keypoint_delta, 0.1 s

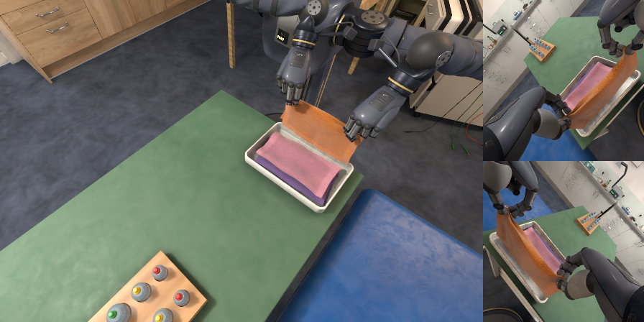R 153 492 549, 2 100 6, -39 6 -92, 2, tips 17 41 123, 23 59 125, 7 56 125, -10 43 56, -22 42 51. L 301 491 419, 11 99 7, 82 -13 56, 5, tips 16 -40 123, 24 -61 125, 6 -59 124, -10 -43 56, -22 -42 51. Base. Camera 679, 0 83 56, 100 0 0

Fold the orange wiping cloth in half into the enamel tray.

R516500517500500501504500509t499509497i499495498m500495498r500499500l500500500 L515500517502500501510500507t499492497i499504498m500504498r500500500l501501501 B500500500
